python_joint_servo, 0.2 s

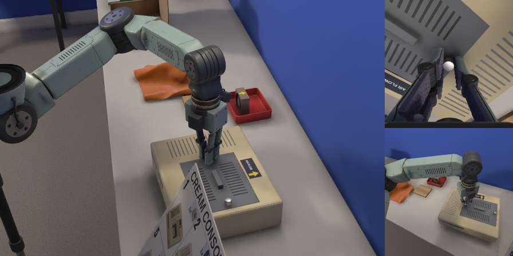R joints -30 107 79 100 71 97 -110, 677 -190 883, 0 0 -100, -61 79 0, 14. Torso joints 541. Camera 436 -1158 1706, 17 78 -60, 97 -24 -4
arm.servo_j([-0.522, 1.868, 1.382, 1.745, 1.245, 1.697, -1.926])
arm.gripper.move(0.014)
torso.move(0.541)

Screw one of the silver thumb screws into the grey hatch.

arm.servo_j([-0.510, 1.818, 1.347, 1.743, 1.286, 1.740, -1.380])
arm.gripper.move(0.008)
